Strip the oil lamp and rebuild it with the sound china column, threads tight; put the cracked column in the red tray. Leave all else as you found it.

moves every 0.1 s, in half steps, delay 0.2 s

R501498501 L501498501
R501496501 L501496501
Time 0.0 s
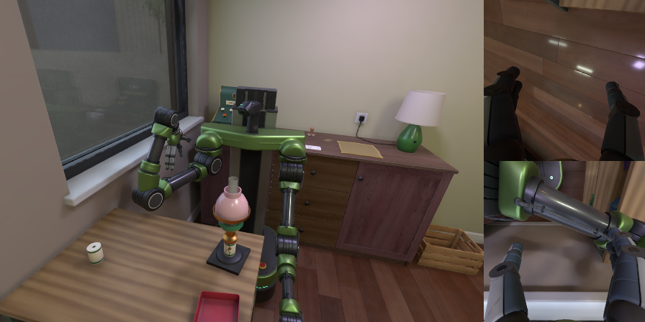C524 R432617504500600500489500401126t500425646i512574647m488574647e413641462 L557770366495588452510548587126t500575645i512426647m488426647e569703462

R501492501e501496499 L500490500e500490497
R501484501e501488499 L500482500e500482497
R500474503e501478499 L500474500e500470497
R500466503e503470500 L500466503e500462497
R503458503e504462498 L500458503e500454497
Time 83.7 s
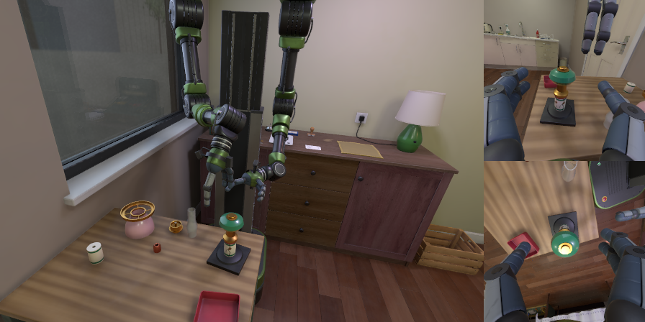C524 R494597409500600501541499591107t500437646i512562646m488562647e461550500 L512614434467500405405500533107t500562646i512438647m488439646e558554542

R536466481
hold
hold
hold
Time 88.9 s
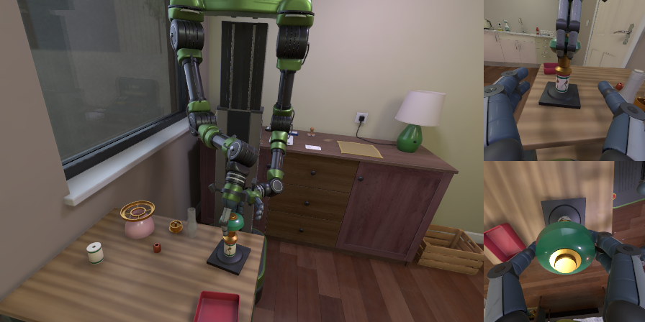C524 R502626404500600500535500594064t500457645i512538647m488539647e465568496 L512635434467500406406500533107t500562646i512438647m488439646e558575542

R473424491500504500500 L491564483520498493500t500488500i500512500m500513500
R447430479501508499500 L487572475521498492500t500488500i500512500m500513500
R422472467500512497500 L482562457518500492500t500494500i500505500m500501500
R409522461500512497500 L476544437514500494500t500489500i500508500m500509500
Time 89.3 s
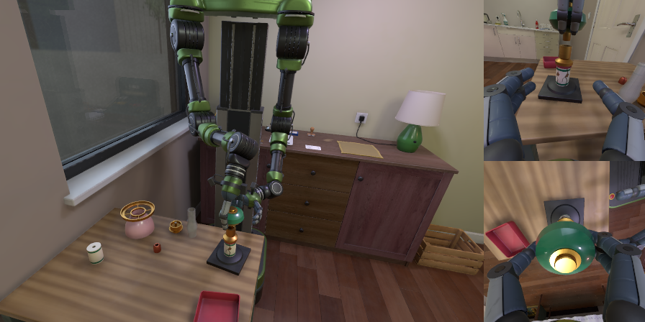C524 R499616403500600500536500593064t500457645i512538647m488539647e464568495 L512643432468509406405500532084t500551646i512450647m488451646e557576536

R408566462500514500500 L472522423508500497500t500497500i500503500m500504500
R413584465500512500500 L471508419t500496500i500505500m500505500
R419592467499512499500 L472502426503500500500t500489498i500509499m500508499
R421596468499512499500 L476498435t500475495i500519498m500518498
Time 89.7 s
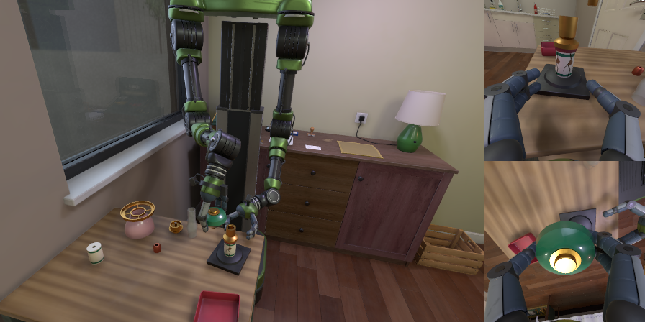C524 R486619397501600501543499590064t500457645i512538647m488539647e460568492 L508651422468516407405501532068t500542646i512456647m488457646e555578525

R426598471499512499500 L480498447t500501500i500501500m500500501
R435598473497510500500 L485498457m500495501
R458592484 L490498475t500515502i500491501
R478580494
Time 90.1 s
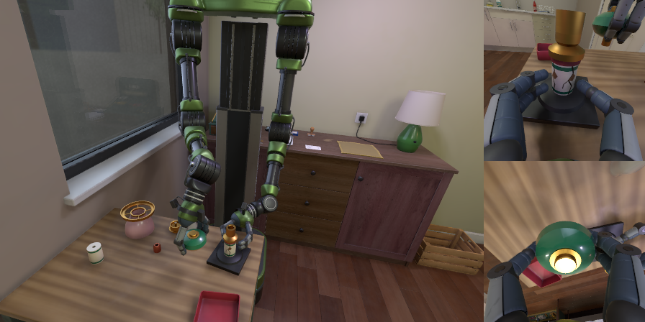C524 R471637390502600501550498587064t500457645i512538647m488539647e456566488 L504651409468517407405500532041t500527643i512469646m488469646e552578513

R494562500
R500542503 L500498503
R503520503
R502506504500500500500
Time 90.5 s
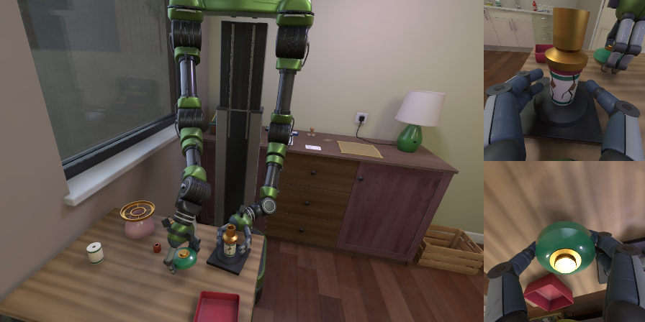C524 R465654388502600500552499586064t500457645i512538647m488539647e456561479 L502651406469518407405500532064t500541645i512460647m488460647e552578509

hold
hold
R499498501t500509500i500491499m500491499 Lt500496500i500504500m500504500
Rt500503500i500497500m500497500 L501500501t500488500i500512500m500512500
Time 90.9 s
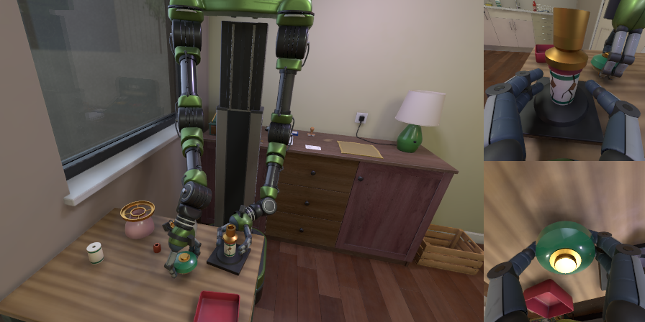C524 R466656388502600500552499586064t500457645i512538647m488539647e456561479 L502651406468518407405500532064t500541645i512460647m488460647e551578509

Rt500499500i500501500m500501500 Li500512500m500512500
Rt500498500i500502500m500502500 Lt500488500i500512500m500512500
Rt500497500i500503500m500503500 Lt500495499i500504499m500504499
R500494503t500496500i500504500m500504500 Lt500482494i500514496m500514496
R500472503t500488500i500515500m500514500 L499504501t500496499i500504499m500504499
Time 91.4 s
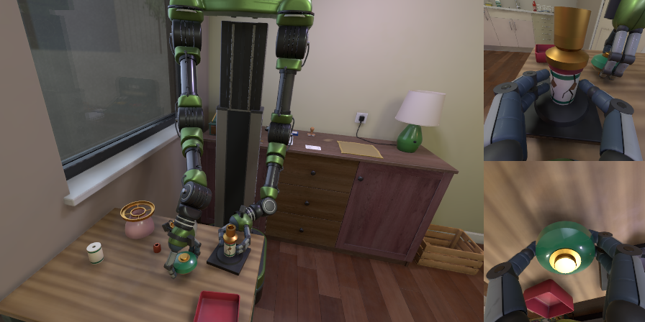C524 R466656388502600500552499586068t500455645i512540647m488541647e456561478 L503652406468517407405500532039t500529645i512472647m488472647e551578509

R500444503i500515500m500514500 L500510503t500484496i500513497m500513497
R500412503t500492500 L499514504t500473489i500523493m500523493
R502392504501502499500 L500518503t500467485i500528490m500528490
R516384509503508497500 L500522503501500499500t500471487i500525491m500525491
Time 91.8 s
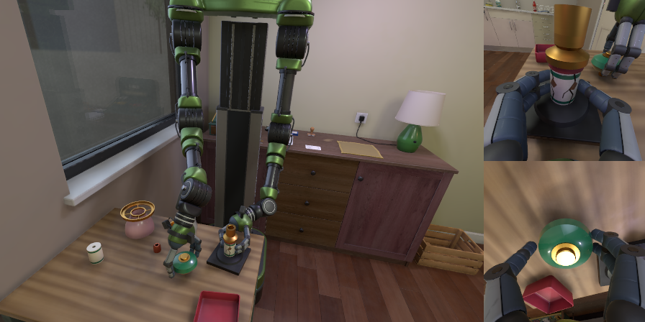C524 R466652388502600500552499586088t500446645i512551647m488551647e456563481 L502652406468517407405500532035t500526644i512474646m488474646e551578508

R532390515507514495500 L502524504t500473489i500524492m500524492
R558414526511524491500 L502524504t500475490i500522493m500522493
R577440532514532488500 Lt500476490i500521493m500521493
R588468537515536487500 Lt500477491i500521494m500520494
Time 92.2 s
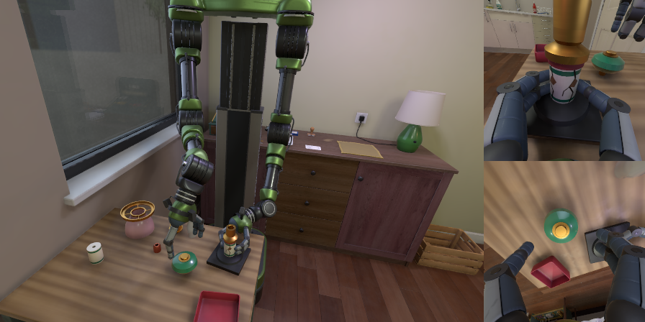C524 R469629390504600501557497582096t500443645i512556647m488556647e456566487 L502653405468516406405501532032t500524644i512475646m488475646e550577504

R591484539518538486500 Li500520494
R590496541518538486500
R588498540516538485500 Lt500478492
R581498536515536487500
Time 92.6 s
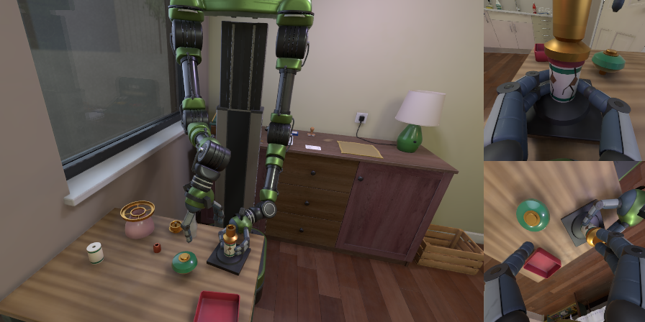C524 R486624397514599508573484567096t500443645i512556647m488556647e462563485 L502654405468516406405501532033t500524644i512474646m488474646e550577504

R568498532512530489500
R542498519508518494500
R519500509504508496500
hold
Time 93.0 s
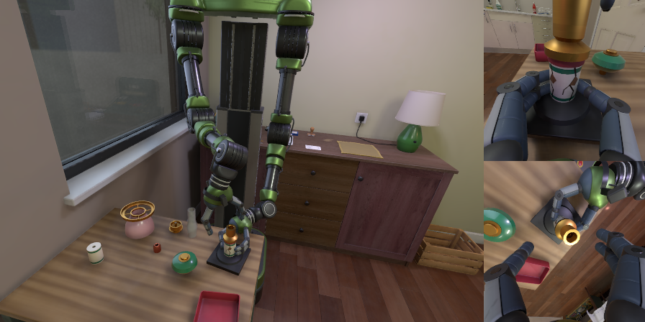C524 R499623403522597512583474550096t500443645i512556647m488556647e466562483 L502654405468516406405501532033t500524644i512474646m488475646e550578504

hold
hold
hold
hold
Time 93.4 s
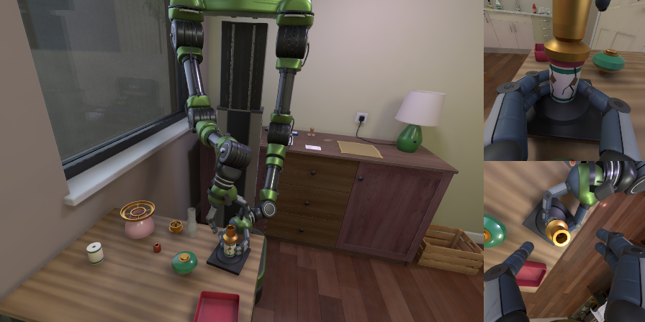C524 R501623404525596513584472546096t500443645i512556647m488556647e466561483 L502654405468516406405501532033t500524644i512474646m488475646e550578504

R499502499
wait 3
R500506500t500505500i500496500m500497500
R500514500t500513500i500488500m500489500
R500518500m500489500
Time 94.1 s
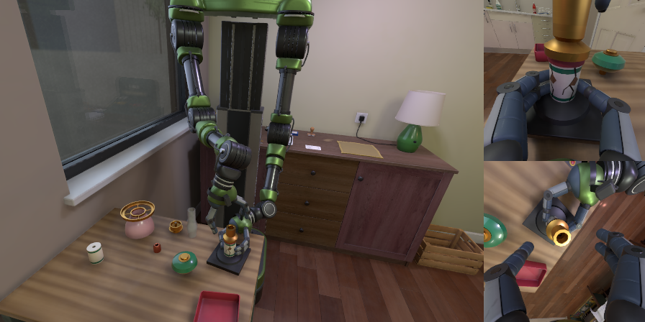C524 R501624404525596513584472546096t500443645i512556647m488556647e466561483 L502654405468516406405501532033t500524644i512474646m488475646e550578504

R499520499t500512500i500488500m500489500
R499518499t500512500i500488500m500489500
R497518500t500512500i500488500m500488500
R499518501t500512500i500488500m500488500
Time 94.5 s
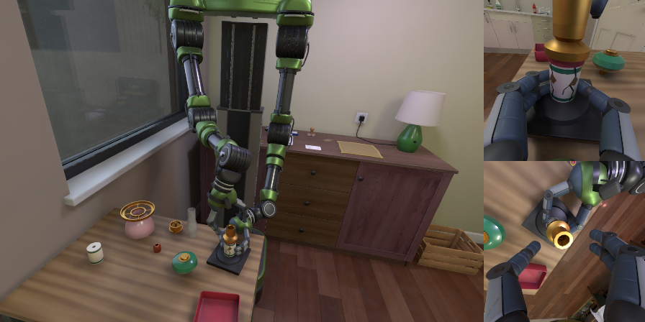C524 R501626404525596513584472546072t500455645i512544647m488545647e467561483 L502654405468516406405501532033t500524644i512474646m488475646e550578504

R500518500t500512500i500488500m500488500
R500518500t500512500i500488500m500488500
R500518500t500512500i500488500m500487500
Rt500512500i500487500m500487500
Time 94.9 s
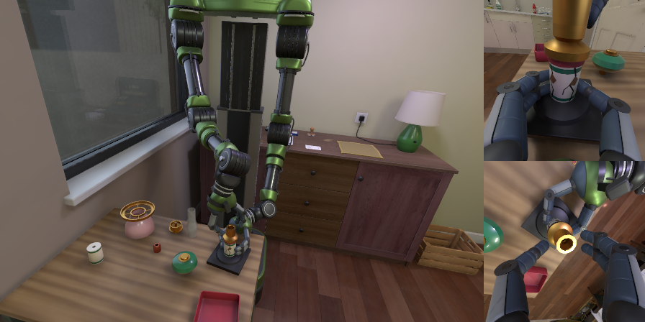C524 R501630404525596513584472546041t500471645i512529647m488531647e467561482 L502654405468516406405501532033t500524644i512474646m488475646e550578504

Rt500505500i500498500m500489500
Rt500506498i500494498m500494498
Rt500521490i500482493m500484493
Rt500534481i500471487m500473487
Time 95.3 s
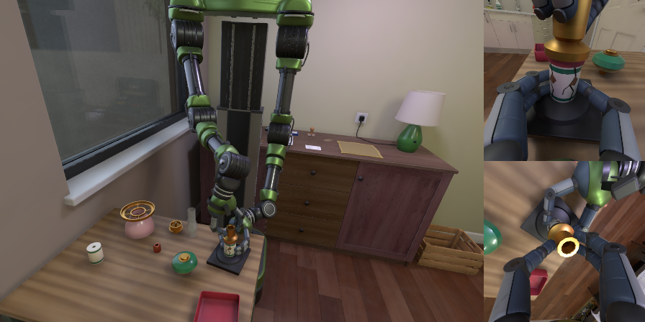C524 R501632404525596513584472546026t500479646i512522648m488522648e467561482 L502654405468516406405501532033t500524644i512474646m488474646e550577504

Rt500536478i500469485m500470485
Rt500535479i500468485m500469485
hold
R500500500500492500500t500534480
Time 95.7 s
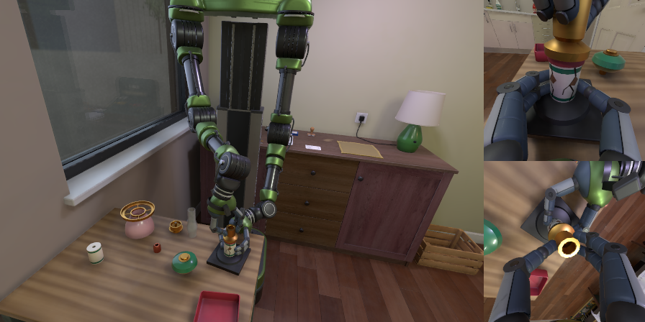C524 R501632404524596513584472546022t500482644i512521647m488521647e467561482 L502654405468516406405501532033t500524644i512474646m488474646e550578504

R500500500500484500500
R501500499500472500500
R501500499500462500500
R501500499501450499500
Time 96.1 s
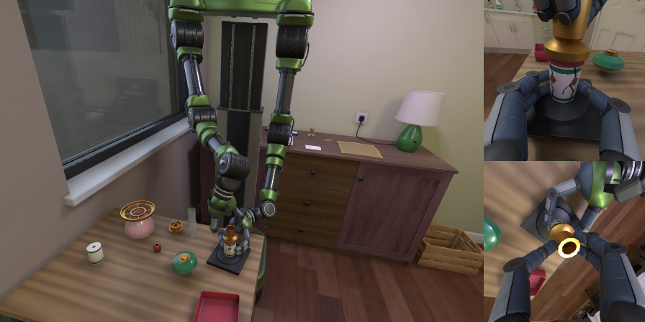C524 R501632404523596515580473554022t500482644i512521647m488521647e467561482 L502654405468516406405501532033t500524644i512474646m488475646e550578504

R501500499501440499500
R504500498501422499500
R504500498500406500500
R504500498500394500500
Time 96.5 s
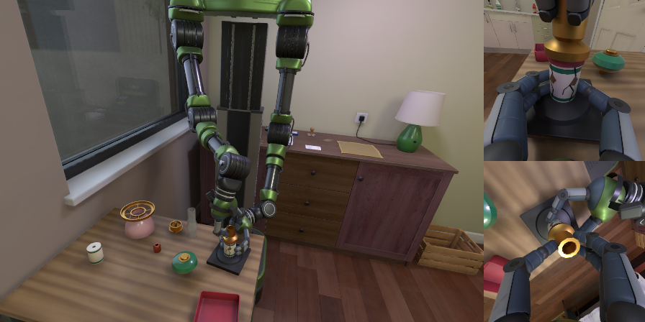C524 R501632403516596523555472579022t500482644i512521647m488521647e467561482 L502654405468516406405501532033t500524644i512474646m488475646e550578504

R504500501500394500500
R504500501499406499500
R501500501500424497500
R499500501501452499500
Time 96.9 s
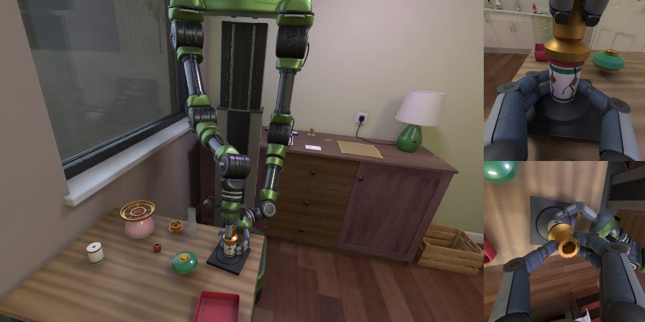C524 R502632403499596527497473596022t500482644i512521647m488521647e467561482 L502654405468516407405501532033t500524644i512474646m488475646e550578504

hold
hold
hold
hold
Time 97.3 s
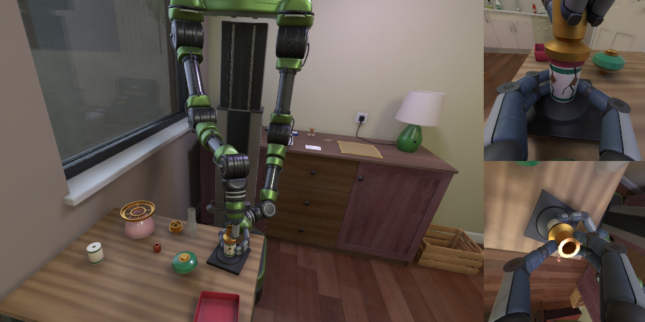C524 R502632403493596527477473593022t500482644i512521647m488521647e467561482 L502654405468516407405501532033t500524644i512474646m488475646e550578504

R497500500500502500500t500518492i500483494m500483494
R496500502500508500500t500501500i500499500m500499500
R496500502500526500500t500499500i500501500m500501500
R494500500501548501500t500498500i500503500m500502500
R493502502503578500500t500497500i500503500m500503500
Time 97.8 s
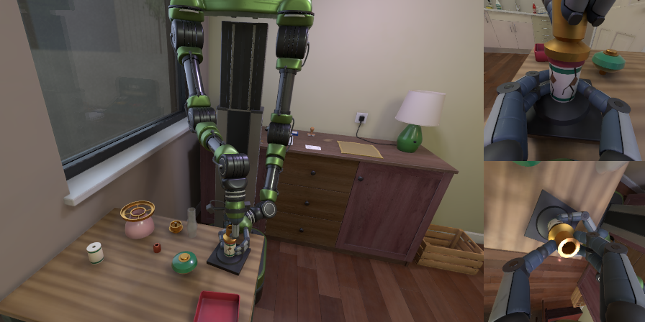C524 R502632403494596526479473594025t500480644i512522647m488522647e466561483 L502654405468516407405501532033t500524644i512474646m488475646e550578504

R493502502503602500500t500493500i500507500m500507500
R493500502500618500500t500492501
R494498500499622501500i500504500m500504500
R496500502499624501500m500501499
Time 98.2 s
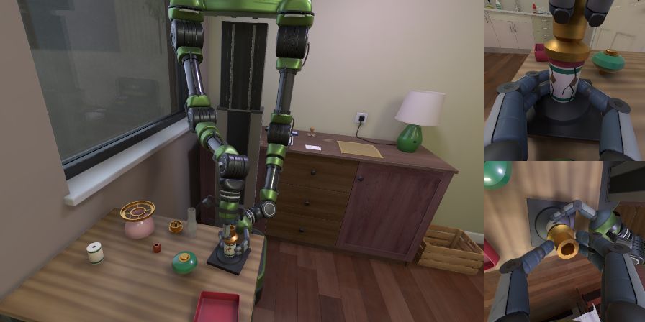C524 R501632404511596526536471589037t500473645i512528647m488528647e467561482 L502654405468516406405501532033t500524644i512474646m488474646e550578504

R496500504500624500500
R496500504500624500500
R497500506500624500500
R499500504501624501500
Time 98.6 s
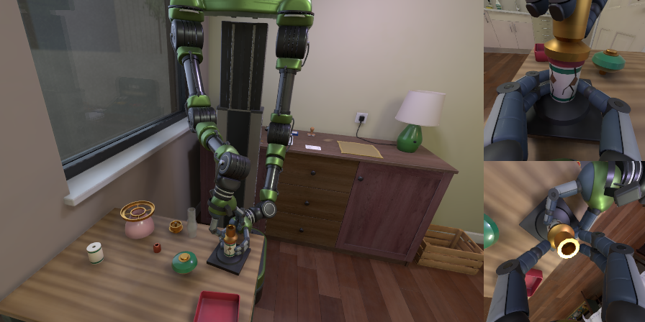C524 R501632404526596511588472537042t500470645i512529647m488529646e467561482 L502654405468516406405501532033t500524644i512474646m488475646e550578504

R500500506501624501500
R502500504501624501500
R502500504500624500500
R502500504500624500500
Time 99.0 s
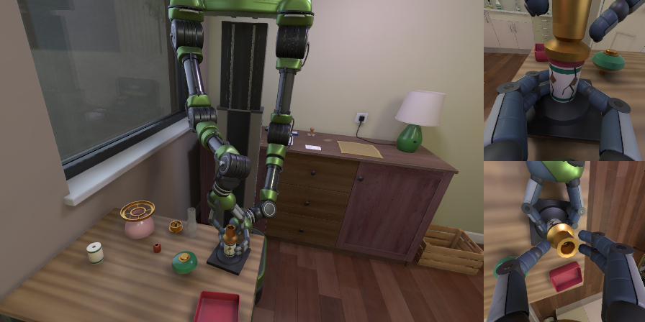C524 R501632405526596489589472464042t500470645i512529647m488529646e467560482 L502654405468516406405501532033t500524644i512474646m488475646e550578504

R502500504500622500500
R503500503501622499500
R504500501501624499500
R504500501501624499500
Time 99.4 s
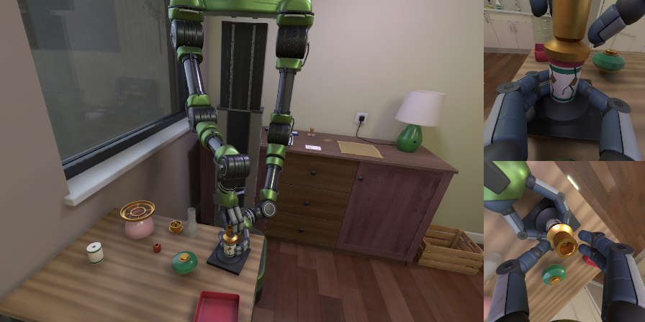C524 R502632405511596474538472412042t500470645i512529647m488529646e467560481 L502654405468516406405501532033t500524644i512474646m488475646e550578504

R503500500500624500500
R503500500500624500500
R504500498501624499500
R503500497501624499500
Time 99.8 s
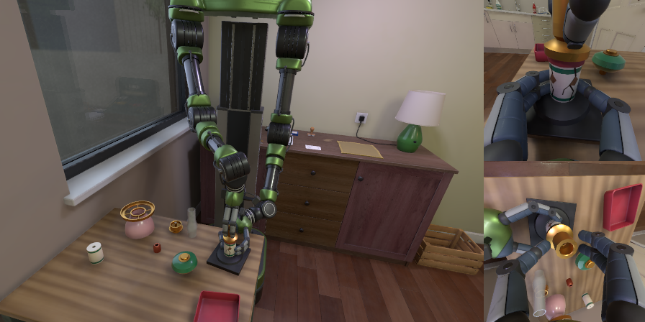C524 R502632405492596473473471408042t500470645i512529647m488529646e467560481 L502654405468516406405501532033t500524644i512474646m488475646e550578504

R501500496501624499500
R501500496500624500500
R501500496500624500500
R501500496500624500500
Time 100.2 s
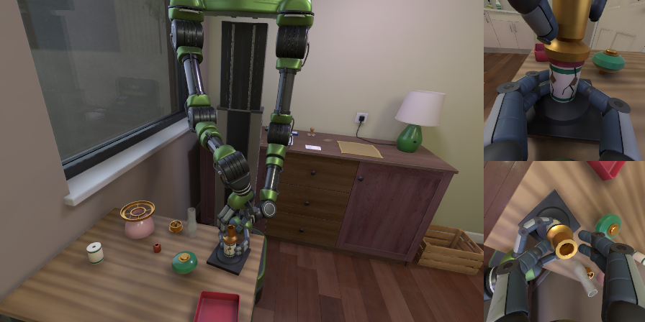C524 R502632404474596489412472462042t500470645i512529647m488529646e467560481 L502654405468516406405501532033t500524644i512474646m488475646e550578504

R500500494499624499500
R498500496499624499500
R497500497499620499500
R498500496500606500500
